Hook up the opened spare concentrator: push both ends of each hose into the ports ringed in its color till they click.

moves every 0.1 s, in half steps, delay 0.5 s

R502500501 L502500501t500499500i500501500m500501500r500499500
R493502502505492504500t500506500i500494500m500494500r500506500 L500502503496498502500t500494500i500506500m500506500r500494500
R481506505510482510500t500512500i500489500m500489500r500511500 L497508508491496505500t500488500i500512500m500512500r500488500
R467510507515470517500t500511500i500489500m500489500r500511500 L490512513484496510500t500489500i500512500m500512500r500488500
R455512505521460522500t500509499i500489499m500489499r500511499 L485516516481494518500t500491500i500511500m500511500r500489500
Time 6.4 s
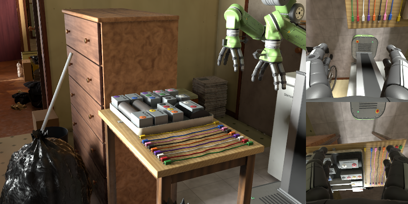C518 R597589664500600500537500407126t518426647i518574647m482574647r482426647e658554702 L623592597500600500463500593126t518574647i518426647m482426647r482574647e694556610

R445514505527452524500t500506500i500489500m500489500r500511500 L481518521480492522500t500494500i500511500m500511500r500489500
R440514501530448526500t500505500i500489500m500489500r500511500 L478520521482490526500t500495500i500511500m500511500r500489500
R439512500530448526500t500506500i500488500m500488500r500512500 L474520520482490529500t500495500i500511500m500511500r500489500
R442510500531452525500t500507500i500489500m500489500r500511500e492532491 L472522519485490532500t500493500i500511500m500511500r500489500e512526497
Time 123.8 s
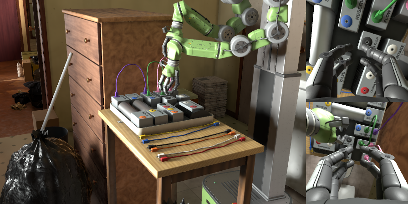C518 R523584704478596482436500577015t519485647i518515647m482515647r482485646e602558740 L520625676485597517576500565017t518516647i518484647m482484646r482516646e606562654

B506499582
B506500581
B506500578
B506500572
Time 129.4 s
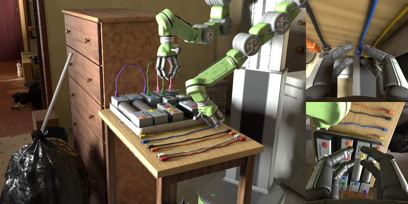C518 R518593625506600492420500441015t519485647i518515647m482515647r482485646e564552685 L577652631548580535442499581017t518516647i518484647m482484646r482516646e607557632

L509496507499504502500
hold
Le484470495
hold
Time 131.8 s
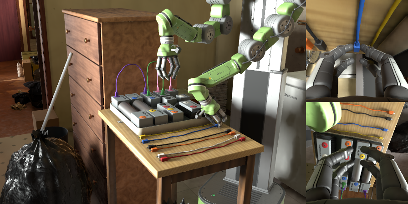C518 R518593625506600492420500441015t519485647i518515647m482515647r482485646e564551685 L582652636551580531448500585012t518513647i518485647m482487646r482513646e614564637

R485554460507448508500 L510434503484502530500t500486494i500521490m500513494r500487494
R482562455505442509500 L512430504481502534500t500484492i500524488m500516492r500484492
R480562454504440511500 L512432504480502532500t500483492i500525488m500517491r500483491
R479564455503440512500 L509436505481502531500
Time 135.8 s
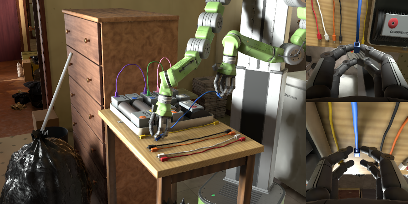C518 R506651594482598490547500412015t519485647i518515647m482515647r482485646e556567663 L584617637488599494452500588009t518512646i518487646m482494644r482507644e666571654

Rm500495500r500505500
Rt500500499m500495500r500505500
Rt500504498i500494498m500497498r500503498
Rt500509497i500488495m500491495r500509495
Rt500510496i500486494m500489494r500510494
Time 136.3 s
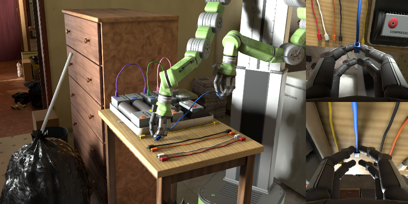C518 R506651594482598490547500412007t519489647i518512648m482510647r482490646e556567663 L584617637488599494452500588009t518512646i518487646m482494644r482507644e666571654

Ri500487495
R501486506501500498500 L502508501501500498500
R497466510504502495500 L500526500502502494500
R493440515503506492500 L500546500506502489500
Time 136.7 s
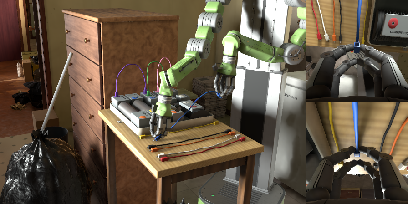C518 R506651594482598490547500412006t519490646i518511646m482507647r482493646e556567663 L584617637488599494452500588009t518512646i518487646m482494644r482507644e666571654

R491418521506508489500t500509496i500487494m500489495r500510495 L498564499508502483500
R487404526506510487500t500511496i500484493m500487494r500513494 L498576499509504482500t500491496i500512496m500505498r500494498
R486398527507510485500t500512494i500481491m500484492r500515492 L498580499509504482500t500489495i500515494m500508496r500492496
R488398529507510485500t500514493i500479489m500482490r500518490 L498582499509504482500t500487494i500517493m500510495r500489495
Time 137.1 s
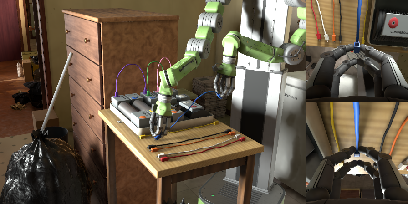C518 R505650595483598491547500412003t519491646i518510646m482506646r482494645e556567663 L584618637489599494452500588009t518512646i518487646m482494644r482507644e666571654

R486398527507510485500t500516492i500476488m500479489r500520489 L498584499509504482500t500486494i500520491m500513494r500487494
R490414523507508488500t500517491i500474486m500477487r500523487 L498578499510504485500t500484492i500523489m500515492r500485492
R492438517505506491500 L500564500506502489500t500483492i500525488m500517491r500483491
R497466510 L500542500
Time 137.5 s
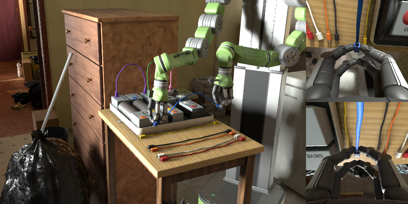C518 R503633599490599495542500409003t519491646i518510646m482505645r482494645e555566665 L584632636501600500454500589009t518512646i518487646m482494644r482506644e660573653

R501484506502502497500t500514493i500478489m500481490r500519490 L503520500500500500500
Rt500509496i500485494m500489495r500511495 Lt500486493i500521490m500513493r500487493
Rt500507497i500488495m500491496r500509496 Lt500491496i500514494m500506497r500495497
Lt500493497i500511496m500503499r500497499
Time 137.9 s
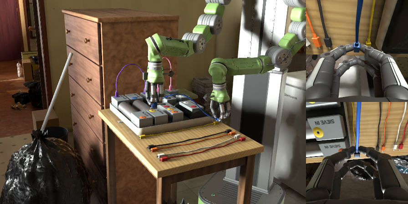C518 R501615604498600499536500407002t519492646i518510646m482505645r482495645e551560665 L584648636514599507456499590008t518511646i518487646m482495643r482506643e651575650

L502498501
hold
R503498500 Lm500504498
hold
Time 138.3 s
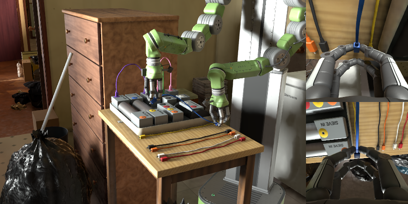C518 R500612605500600500535500406003t519491646i518510646m482505646r482494645e549558665 L584652636515599508456499590008t518511646i518487646m482495643r482506643e648575649

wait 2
Lt500496498i500506498m500502499r500498499
L500498500t499500500i500501500m500500501r500499500
L498498499t500501500i500499500m500499500r500501500
Lt500501500i500498500m500498500r500502500
L500498500t500502500i500498500r500503500
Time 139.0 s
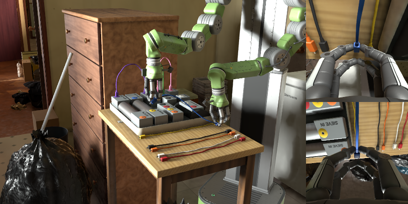C518 R501612605500600500535500406003t519491646i518510646m482505646r482494645e549558664 L584652636514599508456499590009t518512646i518486647m482494644r482507644e648575649

L498498499t500503500i500497500m500497500r500503500
L492496497
L489494494i500499500m500495501r500505501
L491494495m500494502r500505502
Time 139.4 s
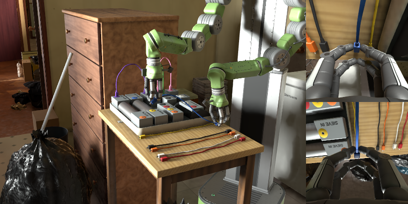C518 R501612605500600500535500406003t519491646i518510646m482505646r482494645e549558664 L583652636514599508456499590012t518513646i518485647m482493645r482508644e648575649

Lt500501500m500494502r500505502
hold
Lr500502501
Lt500498500i500504499m500502500r500498500
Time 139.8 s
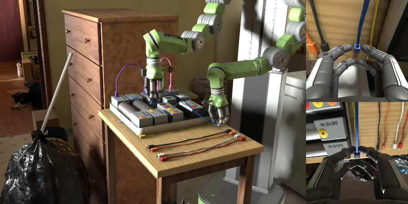C518 R501612605500600500535500406003t519491646i518510646m482505646r482494645e549558664 L582652635514599508456499590018t518516646i518482647m482490644r482510644e647575649

L502498501t500495500i500506499m500504500r500496500
L500498500r500495500
Lt500496500i500505500m500504500r500496500
Lt500496500i500504500m500504500r500496500
Lt500496500i500504500m500504500r500495500
